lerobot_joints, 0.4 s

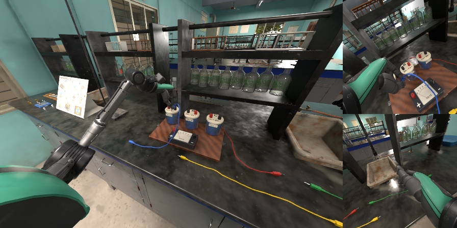R joints 7 33 62 118 60 -99 36, 366 -526 232, 50 51 -70, 71 -70 0, 0, tips 64 96 80, 23 80 105, 4 84 111, -14 78 105, -31 69 91. L joints 45 45 -12 106 61 -79 17, 564 243 229, 16 -28 -95, -95 21 -22, 2, tips 15 -35 124, 16 -57 126, 7 -45 64, -10 -43 58, -21 -42 52. Torso joints 288. Base. Head 25 28. Camera 119 38 485, 76 37 -53, 42 -91 -3
{"right_j1.pos": 7.2, "right_j2.pos": 33.1, "right_j3.pos": 62.3, "right_j4.pos": 117.7, "right_j5.pos": 60.0, "right_j6.pos": -98.8, "right_j7.pos": 35.8, "right_grip.pos": 0, "right_thumb_x.pos": 64.3, "right_thumb_y.pos": 95.7, "right_thumb_z.pos": 79.9, "right_index_x.pos": 23.3, "right_index_y.pos": 80.3, "right_index_z.pos": 105.0, "right_middle_x.pos": 4.5, "right_middle_y.pos": 83.7, "right_middle_z.pos": 111.5, "right_ring_x.pos": -13.6, "right_ring_y.pos": 78.2, "right_ring_z.pos": 105.5, "right_little_x.pos": -31.5, "right_little_y.pos": 68.6, "right_little_z.pos": 91.1, "left_j1.pos": 45.1, "left_j2.pos": 45.2, "left_j3.pos": -12.4, "left_j4.pos": 105.7, "left_j5.pos": 60.5, "left_j6.pos": -78.7, "left_j7.pos": 17.1, "left_grip.pos": 2, "left_thumb_x.pos": 15.1, "left_thumb_y.pos": -34.5, "left_thumb_z.pos": 124.4, "left_index_x.pos": 15.8, "left_index_y.pos": -57.2, "left_index_z.pos": 125.9, "left_middle_x.pos": 6.9, "left_middle_y.pos": -45.1, "left_middle_z.pos": 64.1, "left_ring_x.pos": -9.8, "left_ring_y.pos": -43.1, "left_ring_z.pos": 57.5, "left_little_x.pos": -21.4, "left_little_y.pos": -41.6, "left_little_z.pos": 52.0, "t1.pos": 287.9, "forward.pos": 0.0, "left.pos": 0.0, "turn_left.pos": 0.0, "pan.pos": 24.9, "tilt.pos": 27.9}

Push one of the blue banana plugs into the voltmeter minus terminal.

{"right_j1.pos": 7.2, "right_j2.pos": 33.1, "right_j3.pos": 62.3, "right_j4.pos": 117.7, "right_j5.pos": 60.0, "right_j6.pos": -98.8, "right_j7.pos": 35.8, "right_grip.pos": 0, "right_thumb_x.pos": 64.1, "right_thumb_y.pos": 95.8, "right_thumb_z.pos": 79.9, "right_index_x.pos": 23.3, "right_index_y.pos": 80.2, "right_index_z.pos": 105.0, "right_middle_x.pos": 4.5, "right_middle_y.pos": 83.7, "right_middle_z.pos": 111.4, "right_ring_x.pos": -13.7, "right_ring_y.pos": 78.2, "right_ring_z.pos": 105.5, "right_little_x.pos": -31.5, "right_little_y.pos": 68.5, "right_little_z.pos": 91.0, "left_j1.pos": 41.3, "left_j2.pos": 37.6, "left_j3.pos": -12.4, "left_j4.pos": 100.6, "left_j5.pos": 62.1, "left_j6.pos": -74.1, "left_j7.pos": 25.5, "left_grip.pos": 0, "left_thumb_x.pos": 16.1, "left_thumb_y.pos": -41.4, "left_thumb_z.pos": 122.4, "left_index_x.pos": 16.7, "left_index_y.pos": -50.0, "left_index_z.pos": 123.8, "left_middle_x.pos": 6.8, "left_middle_y.pos": -45.1, "left_middle_z.pos": 64.2, "left_ring_x.pos": -9.9, "left_ring_y.pos": -43.1, "left_ring_z.pos": 57.4, "left_little_x.pos": -21.3, "left_little_y.pos": -41.3, "left_little_z.pos": 51.3, "t1.pos": 287.9, "forward.pos": 0.1, "left.pos": 0.0, "turn_left.pos": 0.0, "pan.pos": 24.9, "tilt.pos": 27.9}
